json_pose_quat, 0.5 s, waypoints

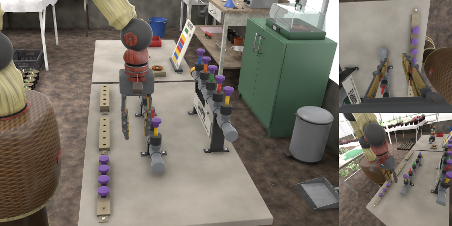R 474 -160 166, 0 1 -100, -99 -11 0, 44. Camera 504 -1079 697, 6 89 -46, 100 -5 4
{"arm": {"position": [0.474, -0.160, 0.166], "rotation": [0.003, -0.744, 0.668, 0.005], "gripper": 0.044}}

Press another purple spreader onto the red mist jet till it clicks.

{"arm": {"position": [0.388, -0.264, 0.072], "rotation": [-0.001, -0.744, 0.668, 0.004]}}
